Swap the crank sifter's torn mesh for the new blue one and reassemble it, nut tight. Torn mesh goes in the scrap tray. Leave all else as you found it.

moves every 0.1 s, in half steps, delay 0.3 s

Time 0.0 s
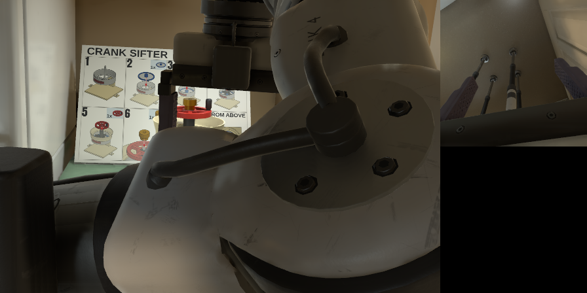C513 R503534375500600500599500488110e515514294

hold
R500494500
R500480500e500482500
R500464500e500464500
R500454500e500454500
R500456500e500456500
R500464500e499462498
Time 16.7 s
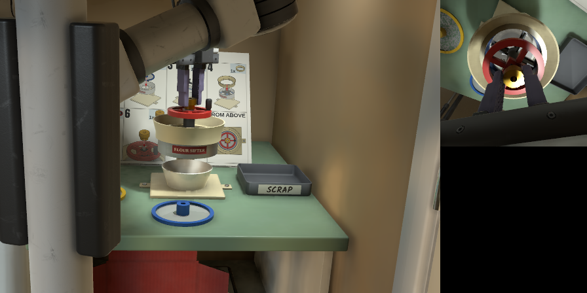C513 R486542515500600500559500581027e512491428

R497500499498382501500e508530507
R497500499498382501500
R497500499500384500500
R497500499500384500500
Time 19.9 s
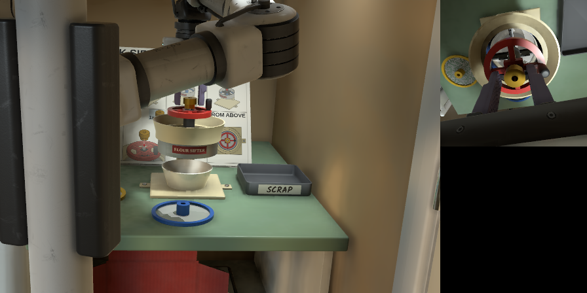C513 R486542515500600500598500518037e515505432

R500500500501614502500
R502500499501616502500
R502500499500616500500
R500500500500614500500
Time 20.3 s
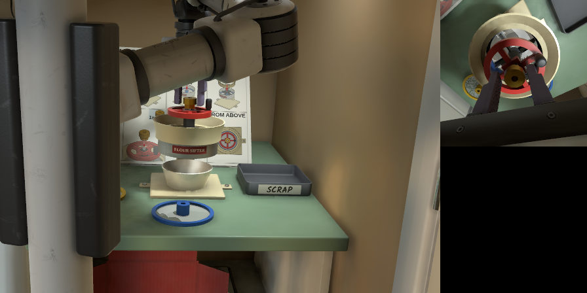C513 R486542515500600500594500467037e514502431

R498500501500614500500
R500500500500616500500
R500498500502616499500
R500500500502614499500e498490496
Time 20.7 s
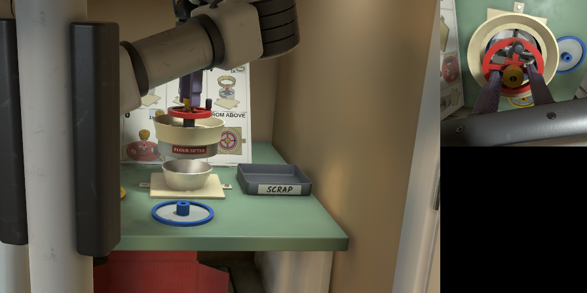C513 R486542515500600500538500408037e514497430

R500500500500614500500
R500502500501614502500e499496498
R500500500500614500500e502506499
R500500500500614500500
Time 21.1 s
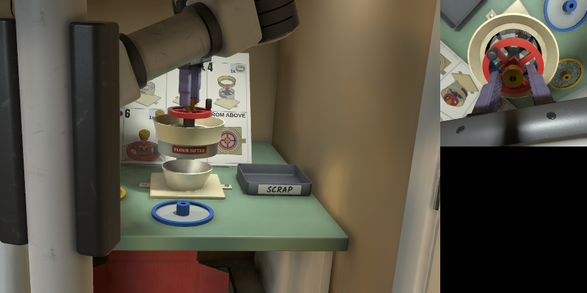C513 R486542515500600500457500410037e513493429

R500500500500616500500e497492499
R500498500502616499500e502502499
R500500500500614500500
R500500500500614500500e500502500
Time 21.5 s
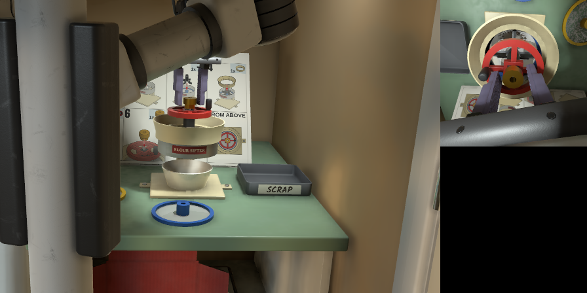C513 R486542515500600500404500471037e512493429

R500500500500616500500e502504499
R500500500500616500500
R500500500500614500500e502502499
R500500500502614499500
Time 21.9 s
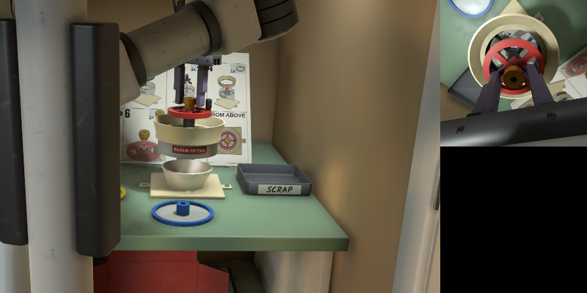C513 R486542515500600500414500552037e512493429

R500500500500614500500e499498498
R500500500500616500500e501506502
R498500501500616500500
R500500500500614500500
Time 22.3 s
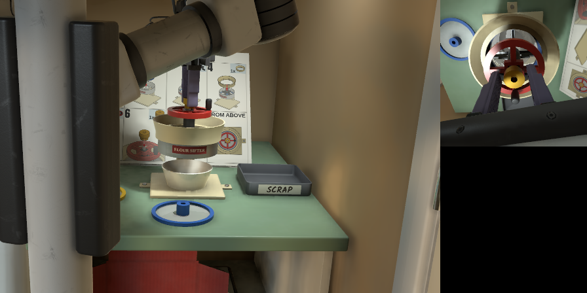C513 R486542515500600500481500598037e512493429

R500498500500606500500
R500500500500568500500
R500500500500526500500e501500497
hold
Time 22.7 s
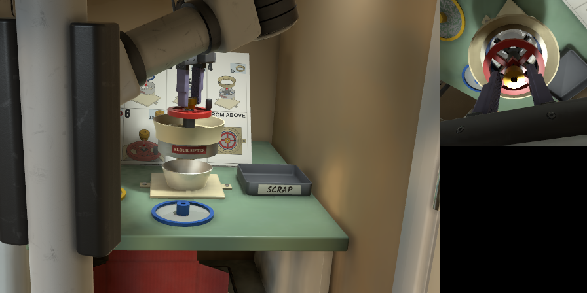C513 R486542515500600500560500580037e511491429

R500500500500500500463
hold
hold
hold
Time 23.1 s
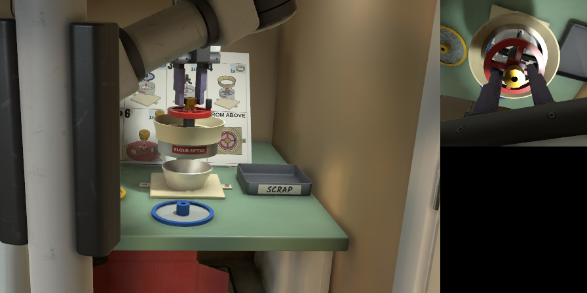C513 R486542515500600500581500558037e511489428

hold
R499500498
hold
hold
R499500498500454500500
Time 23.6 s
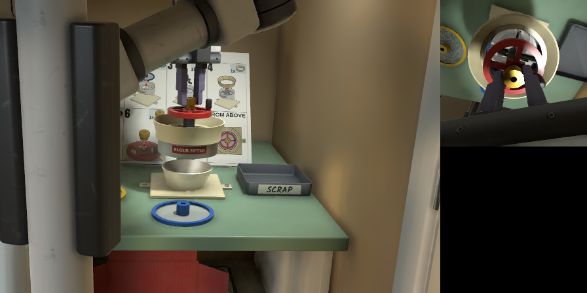C513 R486542515500600500581500558026e511489428

R499500498500408500500
R499500498500386500500
R499500498500384500500
R499500498500384500500
R499500498500384500500
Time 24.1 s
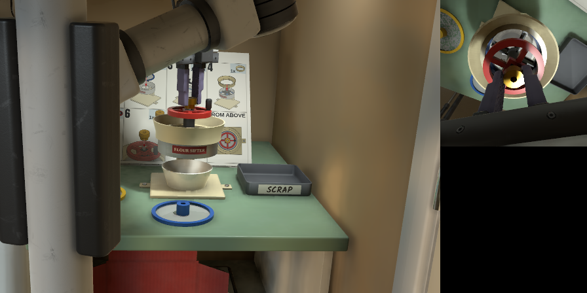C513 R486542515500600500560500580026e512491429

R499500498498384501500
R499500498500384500500e506528508
R500500500500386500500
R500500500499386498500
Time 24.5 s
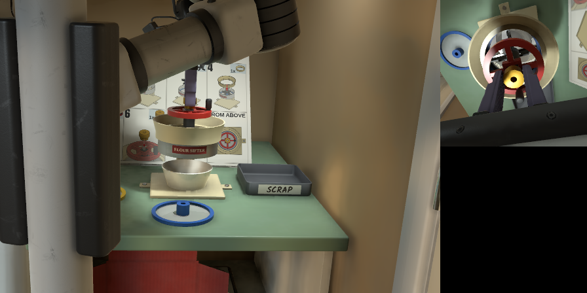C513 R486542515500600500480500598026e513496429

R498500501500386500500
R498500501500384500500
R498500501499384498500e501506502
R498500501499384498500e498494501
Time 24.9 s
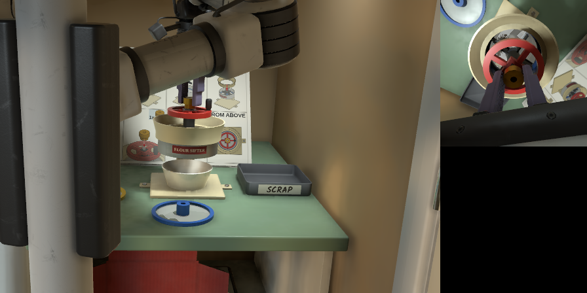C513 R486542515500600500414500551026e515501431

R498500501500386500500
R498500501500386500500
R497500499500384500500e500500500
R497500499500384500500e498488496
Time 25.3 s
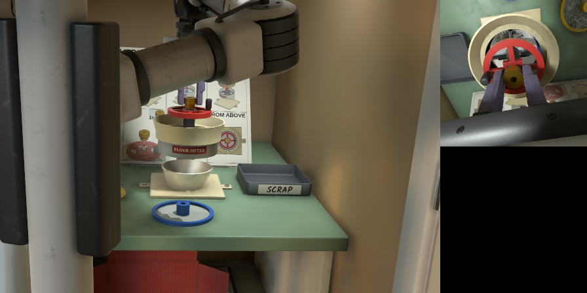C513 R486542515500600500405500470026e515503431

R497500499500384500500
R497500499500386500500
R497500499500386500500e500500500
R497500499500384500500e498488496
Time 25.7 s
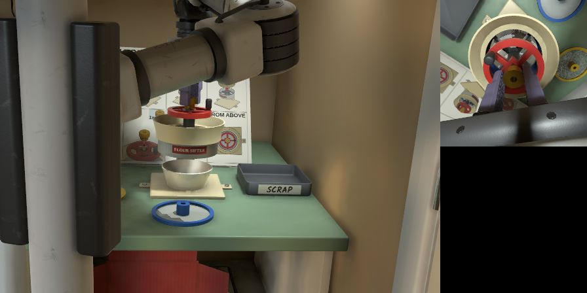C513 R486542515500600500458500409026e515503431

R497500499500384500500
R497500499500384500500
R497500499500384500500e500500500
R497500499500386500500e498486496
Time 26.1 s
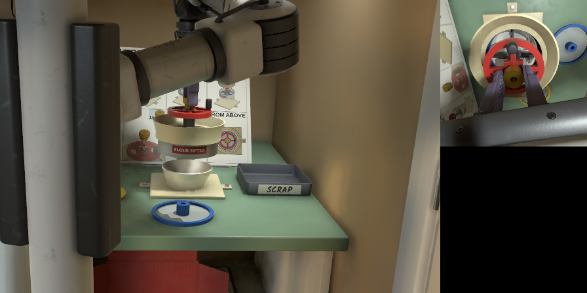C513 R486541515500600500539500408026e515503431

R497500499499386498500
R497500499499392498511
R497500499500430500500
hold
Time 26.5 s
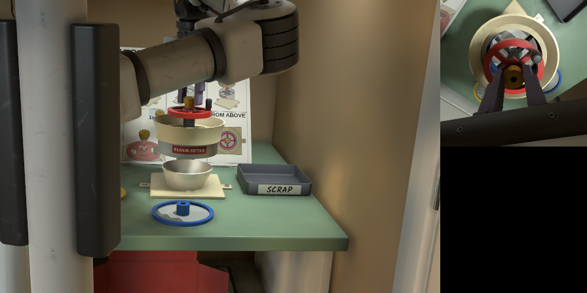C513 R486541515500600500595500467026e515503431

hold
R499500498
hold
hold
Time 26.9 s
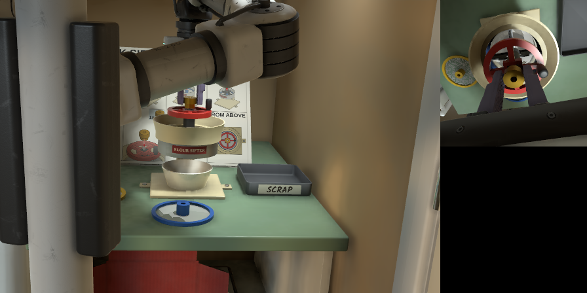C513 R486541515500600500598500519034e515504432

hold
R500500500500542500500
R500500500500584500500
R500500500500604500500
R500500500500604500500
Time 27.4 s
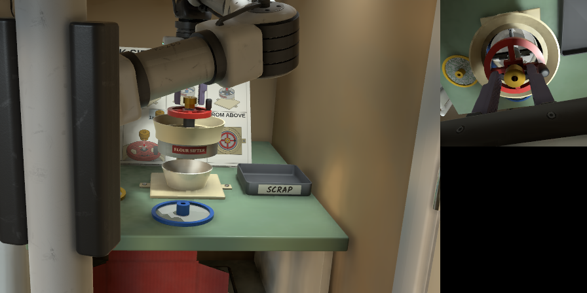C513 R486541515500600500598500518037e515504431

R502500499500604500500
R501500502500606500500
R501502502500606500500
R500500500500604500500
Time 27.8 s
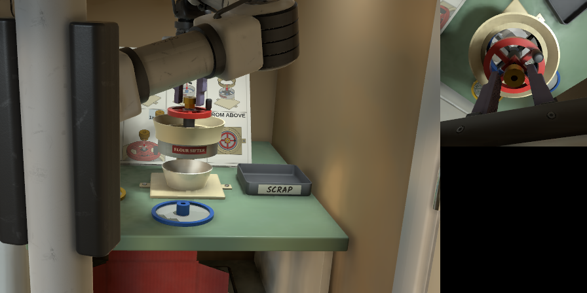C513 R486541515500600500588500453037e514501431

R502500499500604500500
R500500500501598502500
R500500500501564502500
hold
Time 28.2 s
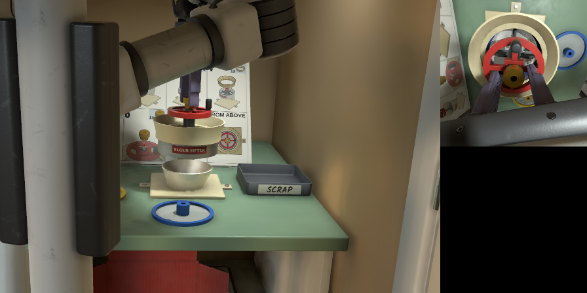C513 R486542515500600500531499405037e513497430

hold
R500500500500500500463
hold
hold
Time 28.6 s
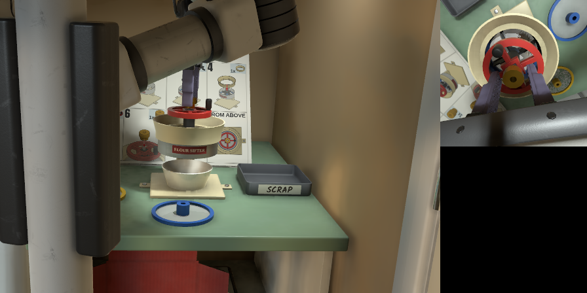C513 R486542515499600500484500401037e513495429

hold
hold
hold
hold
hold
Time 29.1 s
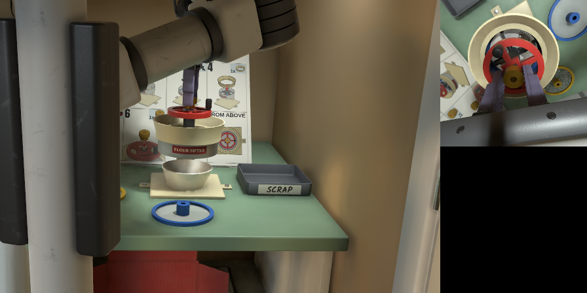C513 R486542515499600500484500401027e513495429

hold
R499498498499460498500
R499498498499422498500
R497496499500406500500
R497496499500404500500
R497494499500404500500
R499494498500404500500
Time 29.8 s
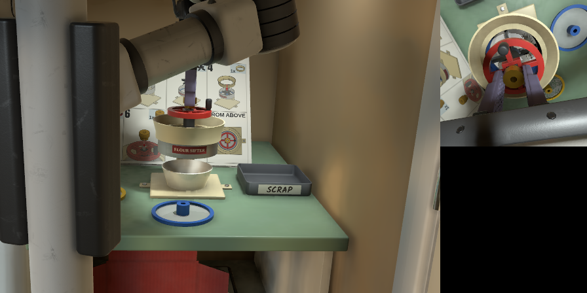C513 R486542515500600500511500401027e513497430

R499492498500404500500
R497492499500404500500
R497490499500404500500
R497490499500410500500
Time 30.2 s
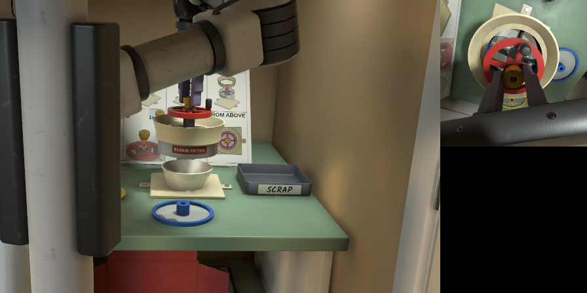C513 R486542515500600500572500430027e514501431

R500498500500442500500
hold
R500500500500496500500
hold
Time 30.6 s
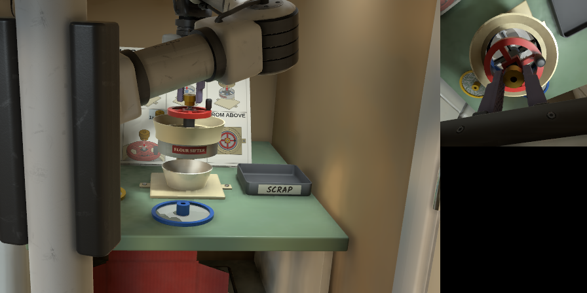C513 R486540515500600500600500491027e515503432

hold
R497464499
R494430492500502500500
R479428466500506500500
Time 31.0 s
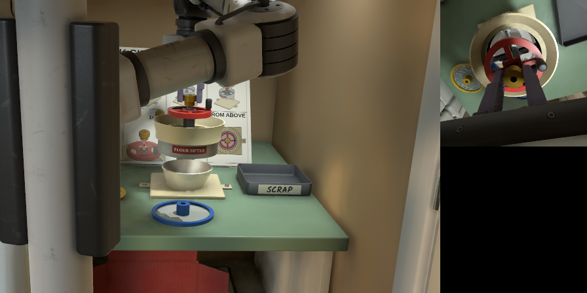C513 R486540515500600500600500501027e515504432

R465454437500512500500
R457500421500514500500e524488448
R454542418498514501500e531506445
R456572423498514501500
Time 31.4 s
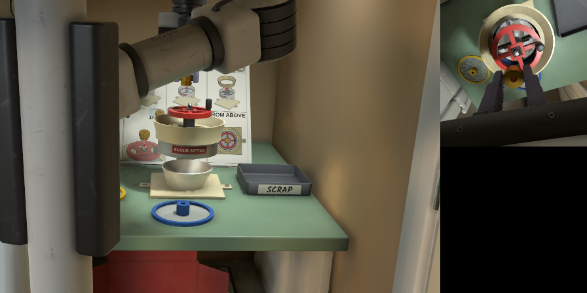C513 R483529510500600500600500498027e514499431

R460586432498512501500
R465592437499510503500
R466594439501510502500
R466594439500512500500
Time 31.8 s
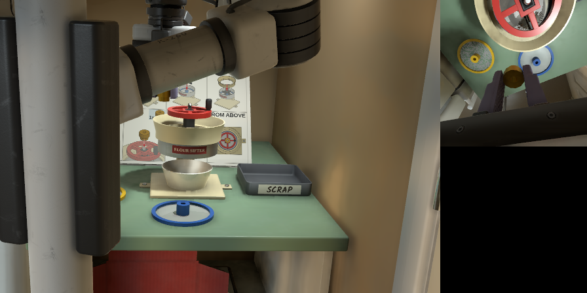C513 R474538494501600500599499488027e519499420

R466592439498510501500
R467592441498510501500
R468592444500510500500
R475588457500508500500
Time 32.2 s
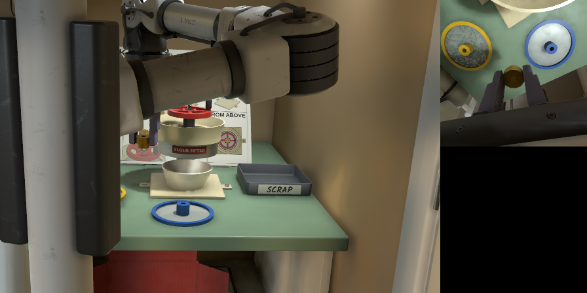C513 R467558481501600500598499480027e524507413

R482582471
R491562486
R497540495
R500518500
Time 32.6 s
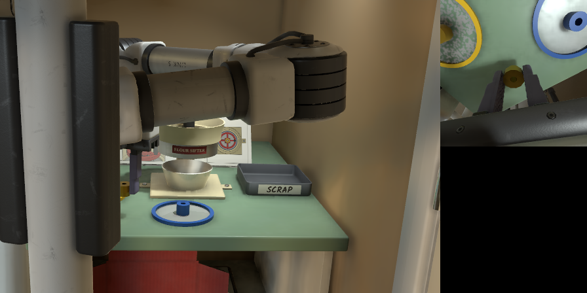C513 R461577471501600500597499474027e527515409

R500506500
R500502500500502500500
hold
R500502500500500500500
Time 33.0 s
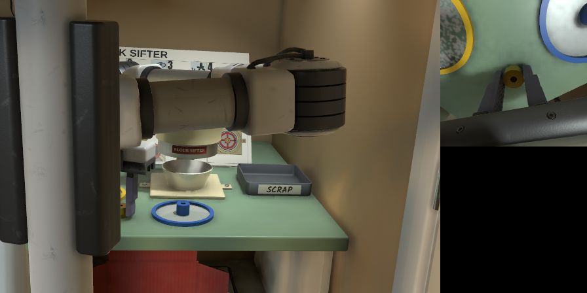C513 R460585469501600500597499474027e527519410

R500502500500500500512
hold
hold
hold
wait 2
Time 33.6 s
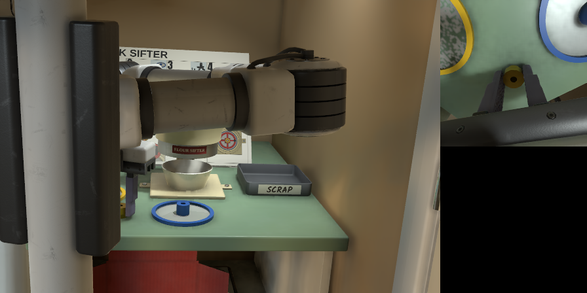C513 R460585469501600500596499473027e527519410

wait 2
R501466502
R503432505500500500540
R511412517500504500540
R518406527500508500540
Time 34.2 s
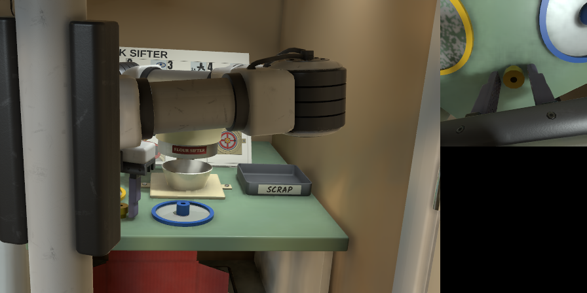C513 R460585469501600500596499473039e527519410

R525408541500510500540
R529412550500512500540
R532414558500514500532
R532416558500516500500
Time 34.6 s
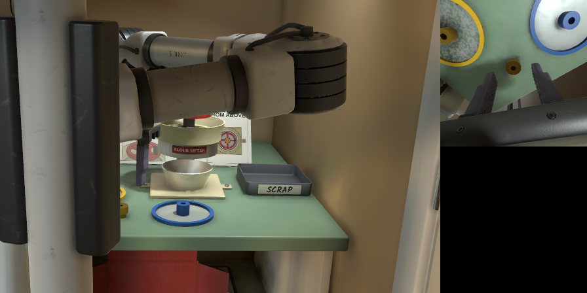C513 R462568473501600500596499471057e526511409

R532416558499516498500
R532416558499516498500
R533420559500516500500
R538426564502516499500
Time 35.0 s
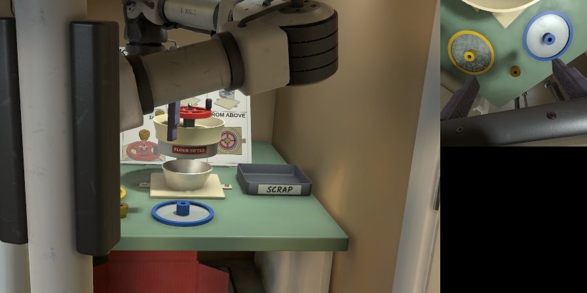C513 R469550484500600500592500461103e523503413

R542440573502518499500
R546462580499520498500
R544506577499520498500
R538544568502518499500
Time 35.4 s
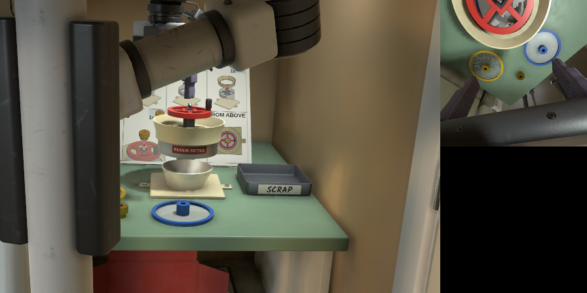C513 R476533497500600500587500451103e518495420

R525572543502512499500
R511580519
R504570503
R502548499
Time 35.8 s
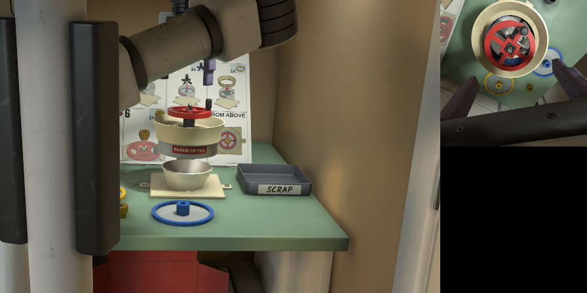C513 R485531512500600499579499439103e513495430

R500524500
hold
R500502500
hold
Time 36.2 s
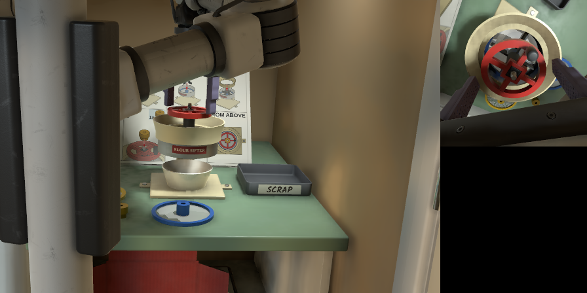C513 R486545515501600499578499437103e515502431

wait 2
R499500498500500500460
R499500498500500500460
R500500500500500500460
hold
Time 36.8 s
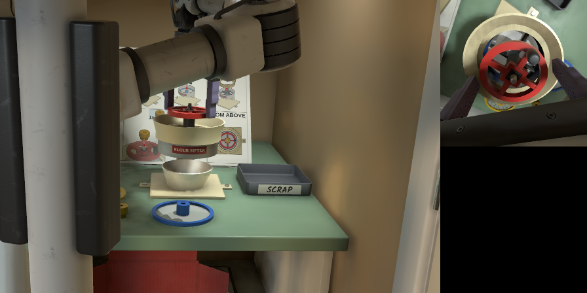C513 R486546515501600500578499438103e515502431

R500500500500500500460
R500500500500500500490
R500500500500500500490
R500500500500500500490
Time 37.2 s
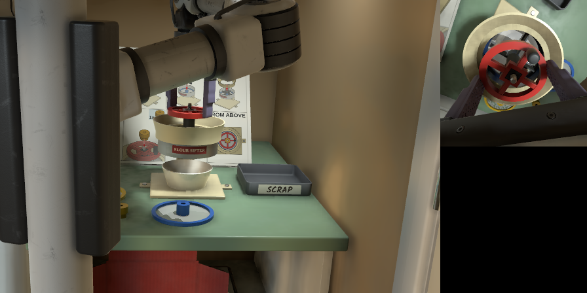C513 R486546515501600500578499438086e515502430

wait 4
R498466501
R493434503
R464430509
R433454517
R409492524
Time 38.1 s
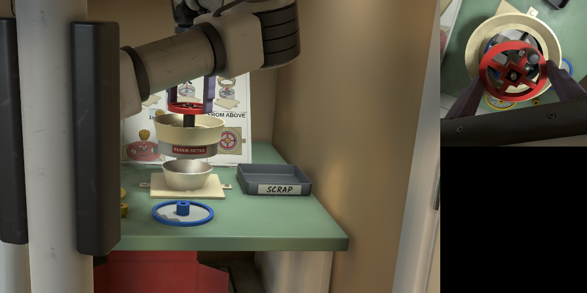C513 R486542515501600500578499438085e515501431

R400522528
R398540527e463506547
R401548526503500501500
R410562521
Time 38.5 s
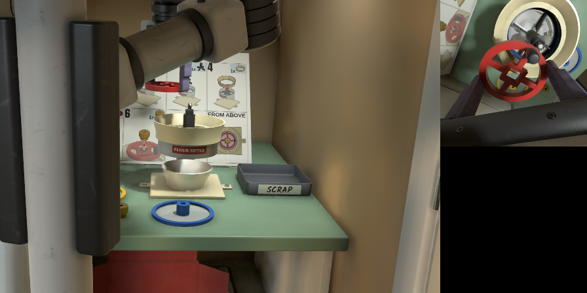C513 R471535518501600499578499438085e508496437

R425578519
R444592514
R461602510
R474608506
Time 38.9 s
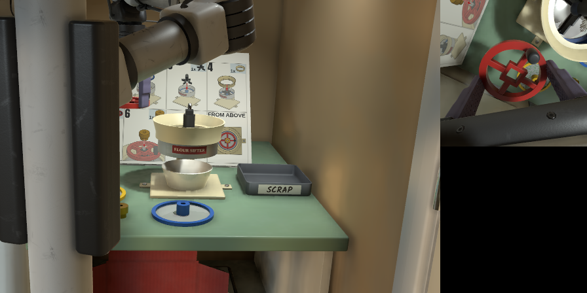C513 R452547523501600500578499437085e501498447

R484608503
R490600503
R494586501
R497562499
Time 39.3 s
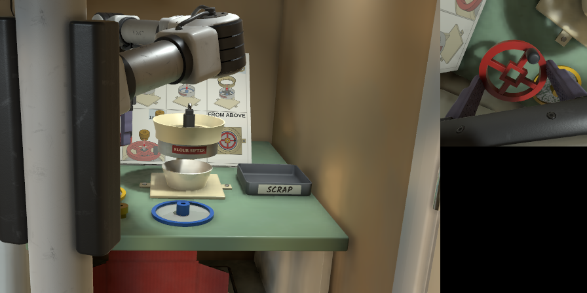C513 R444569526501600500578500437085e498508453

R500538500
R500518500
hold
hold
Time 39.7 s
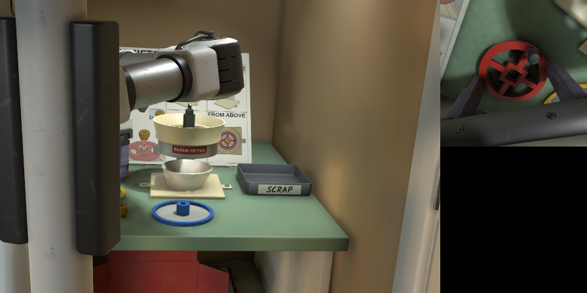C513 R443585526501600500578500437085e498517455

R500506500501500502518
hold
hold
hold
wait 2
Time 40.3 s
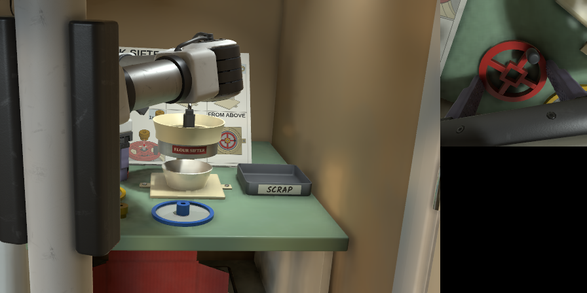C513 R443586526501600500578499438085e498518455

hold
hold
R500470500
R502436499502502499460
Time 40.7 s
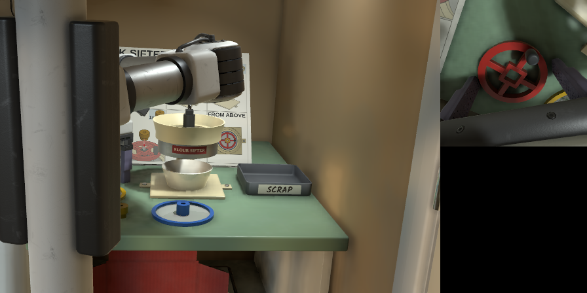C513 R443586526500600500578500437103e498518455

R514412491504510498460
R525410479506520499460
R539424470512528501500
R545442465513530500460
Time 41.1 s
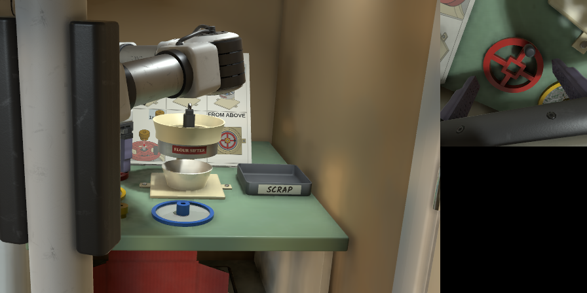C513 R443578526501600501577500437103e498515454

R547454464513532500460
R547456464512534503463
R547454464513534505500
R547454464513534505500
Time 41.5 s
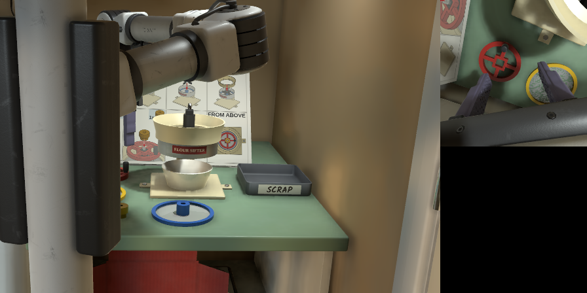C513 R451563519502600509563506423063e506505445

R547456464513532505500
R547456464513532505500
R547460464513532505500
R546466462514532506500
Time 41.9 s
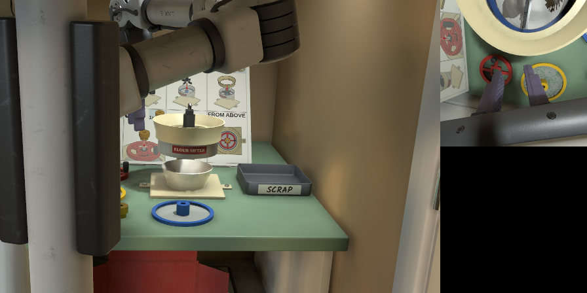C513 R461553511503598519542516411029e514499431

R547474464515532508500
R549482463515532508500
R547490464513532509500
R546500467513530509500
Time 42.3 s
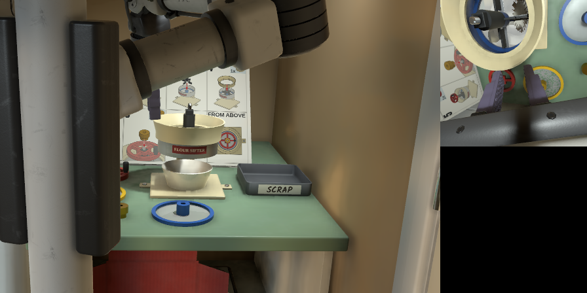C513 R471545503504596529519527406029e520496415

R538524482513524509500
R530546499510518506500
R519550511504510505500
R509540514501504502500
